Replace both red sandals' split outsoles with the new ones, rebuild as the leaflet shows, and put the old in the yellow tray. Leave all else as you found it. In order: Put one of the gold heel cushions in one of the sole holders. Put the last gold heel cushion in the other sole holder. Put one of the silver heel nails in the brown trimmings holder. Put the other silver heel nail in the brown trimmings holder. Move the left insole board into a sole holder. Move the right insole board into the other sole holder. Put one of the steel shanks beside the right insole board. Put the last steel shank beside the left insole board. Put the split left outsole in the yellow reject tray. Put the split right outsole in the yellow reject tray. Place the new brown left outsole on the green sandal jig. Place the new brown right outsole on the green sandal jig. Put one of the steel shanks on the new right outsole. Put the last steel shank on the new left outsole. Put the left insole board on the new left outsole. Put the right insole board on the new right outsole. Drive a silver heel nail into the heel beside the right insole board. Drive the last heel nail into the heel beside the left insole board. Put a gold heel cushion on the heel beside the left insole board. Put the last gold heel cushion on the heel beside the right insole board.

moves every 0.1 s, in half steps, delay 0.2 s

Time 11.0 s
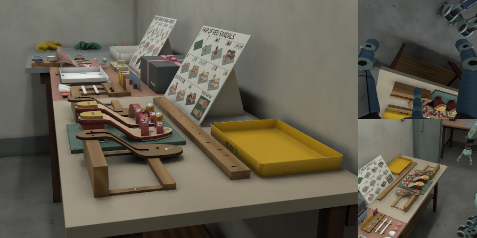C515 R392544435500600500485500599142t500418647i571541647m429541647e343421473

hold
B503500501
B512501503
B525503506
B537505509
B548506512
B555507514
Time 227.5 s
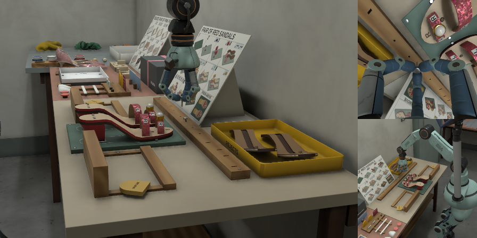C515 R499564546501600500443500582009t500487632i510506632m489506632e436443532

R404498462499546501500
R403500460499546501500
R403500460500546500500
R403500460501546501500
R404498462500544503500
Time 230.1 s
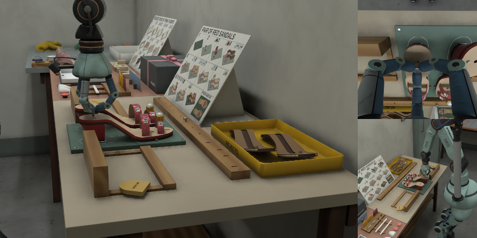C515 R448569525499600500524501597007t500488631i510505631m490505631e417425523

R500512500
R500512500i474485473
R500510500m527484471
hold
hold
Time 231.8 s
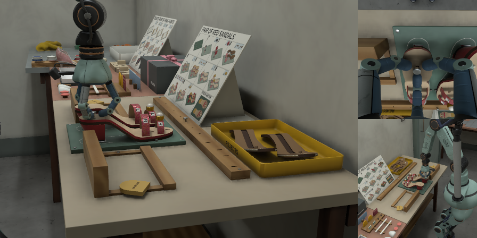C515 R448572525499600500524501597025t500479632i517510631m483510632e419427524

R500490500t500502500
R500482500t500503500
R500478500
R500478500t500501500
R500486500
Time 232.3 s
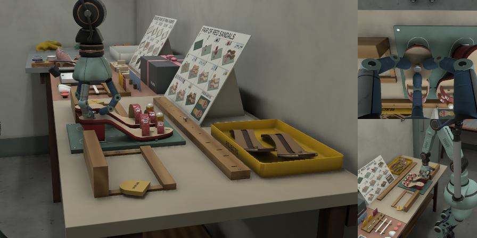C515 R448569525499600500524501597024t500480633i517510633m483510633e416425523

hold
hold
Rt500505500i496497500m505497500
hold
Rt500505500i496497500
Rt500504500i495497500m505497500
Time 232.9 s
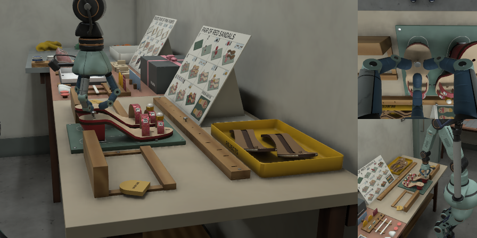C515 R448566525499600500524501597020t500482633i516509633m484509633e415424523

Rt500504500i495497500m505497500
Rt500504500i495497500m505497500
Rt500505500i495497500m505497500
Rt500505500i495497500m505497500
Rt500505500i495497500
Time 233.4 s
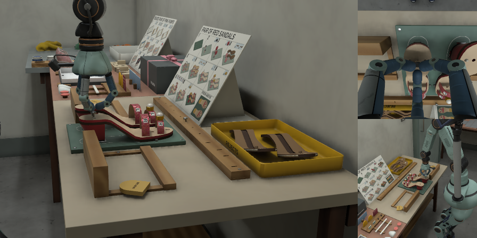C515 R448566525499600500524501597006t500488633i510505633m491505633e415424523

Rt500502499i497499498m503498498
Rt500504497i495498496m505497496
Rt500504497i495497496
R500502500
R500508500
R497514500
R497518500
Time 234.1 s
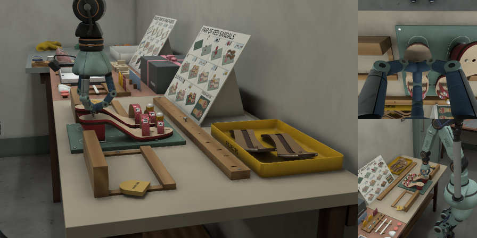C515 R448567525499600500524501597000t500493633i507503634m494504634e415424523

R500522500m505497497
R500526500
R500526500
R499518499t500505497i491496495m509495495
Rt500511493i484492488m516491488
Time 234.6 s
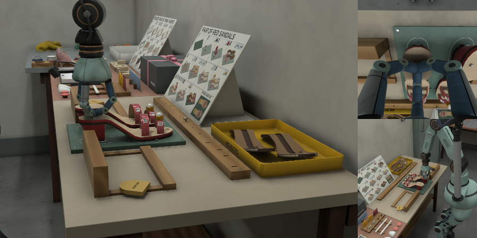C515 R448571526500600500524500597000t500493632i507503632m494503632e419426524

Rt500516488i478488480m522488480
Ri477488480
R499514499i478489481
R500508500t500509493i485492487m514491487
R499498499t500497499i498500497m501499497
R499482499500500500500t500489502i508505501m491505501
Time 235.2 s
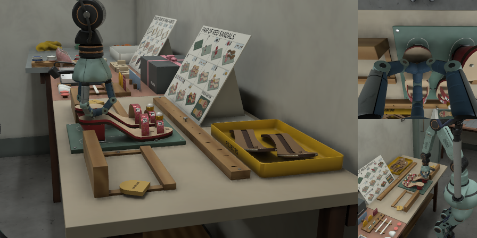C515 R448571526500600500524500597000t500494631i506503631m495503631e419426524

R500470500t500488502i509506501m490506501
R500470500t500491502m491505502
R500478500
R500488500
hold
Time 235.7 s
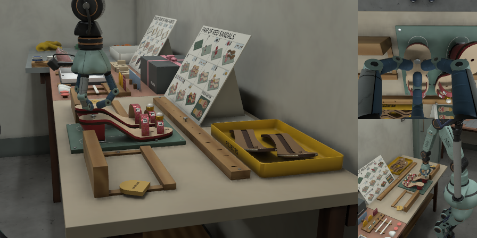C515 R447565525500600500524500597019t500482633i515508632m485509632e413423523

R500500500
hold
R504500501t500499500i501501500m499501500
R516502509500492500500
R532504522500484500500
R555508538500472500500
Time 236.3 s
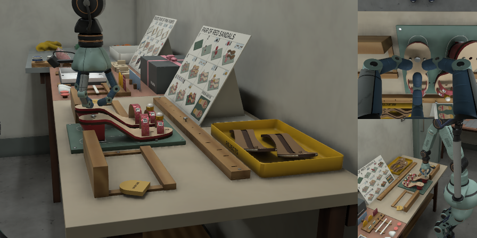C515 R448564526500600500523500597021t500482632i515509633m484509633e413423523

R574510550500462500500
R584510557500458500500
R587510557501458499500
R587510557501456499500
R587510557501456499500
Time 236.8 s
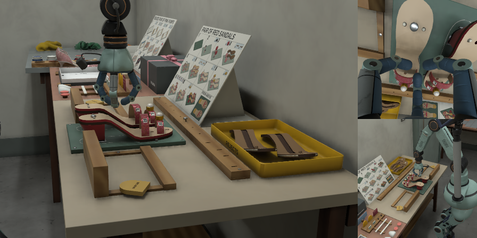C515 R463566536499600499496501600022t500481632i516510633m484510633e421429528

R588510558501456499500
R588510558501456499500
R587510560501456499500
R587514560501456499500
R581522554501458499500
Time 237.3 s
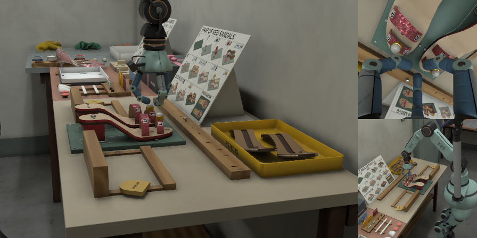C515 R489569554499600500452500588022t500481632i516510633m484510633e435444537

R572532549501464499500
R546538530501478499500
R519538512500490497500
R504524501
R500508500
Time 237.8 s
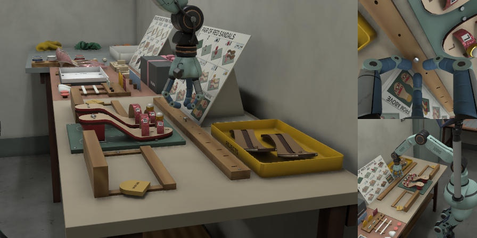C515 R506576565499600500429499570022t500481632i516510633m484510633e444459542

hold
R500500500
R500502500
R500510500
R501520499
R501526499
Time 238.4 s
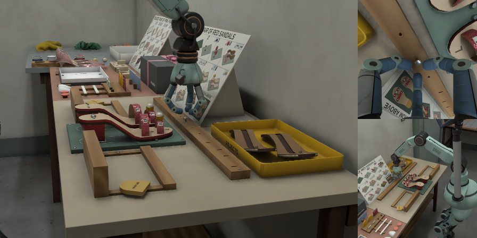C515 R507579566500600500428500569022t500481632i516510633m484510633e445461543

R500524500
R500514500
hold
hold
hold
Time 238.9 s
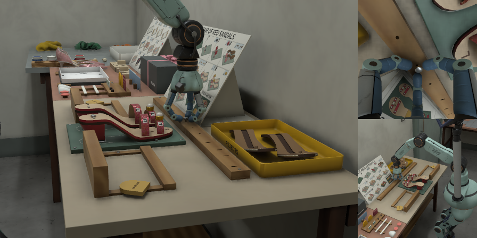C515 R507584566500600500428500569022t500481632i516510633m484510633e446464543

R500500500t500505500i496497500m504497500
hold
Rt500505500i496497500m504497500
Rt500504500i496497500m505497500
Rt500504500i496498500m505498500
Rt500499500i499500499m501500499
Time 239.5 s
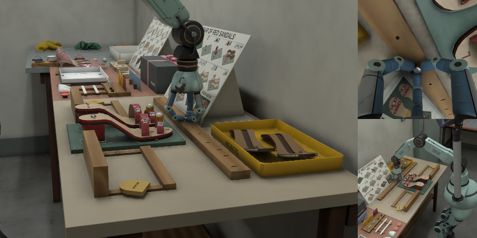C515 R507584566500600500428500569012t500486633i512507633m488507633e446464543

Rt500502498i496498496m504498496
Rt500504496i492496494m507496494
Rt500506495i491495493m509495493
Ri492496494m508495494
Rt500505497i492496495
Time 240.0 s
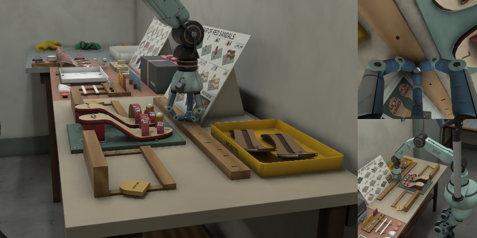C515 R507584566500600500428500569009t500487632i511506632m489506632e446464543

Rm507496495
hold
Ri493496495
hold
R500492500
R500476500
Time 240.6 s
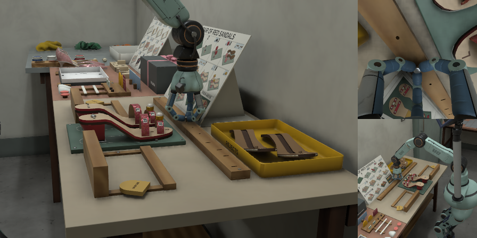C515 R507584566500600500428500569009t500488631i511506632m489506632e446464543

R497452500500502500500
R490432499500504500500
R472424495501512501500
R447428492500524503500
R425444487499534501500
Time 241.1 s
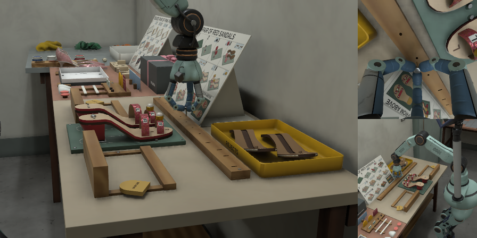C515 R506573565500600500430500571009t500488631i511506631m489506632e441454542

R406470483499540501500
R398488480501544501500
R396498482501546501500
R396500482499546501500
R399500485499544501500
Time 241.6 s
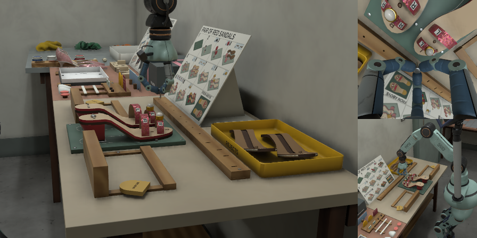C515 R483563561500600501458499591009t500488631i511506631m489506632e426435538

R398498483500544503500
R396498482500546503500
R399500482500544503500
R402500482500544503500
R420502485499536501500
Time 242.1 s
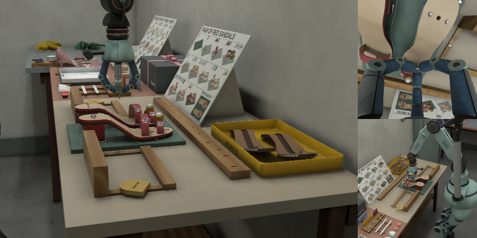C515 R457563557500600500496500600009t500488631i511506631m489506632e416427536

R445510492500524500500
R470514497501514501500
hold
hold
hold
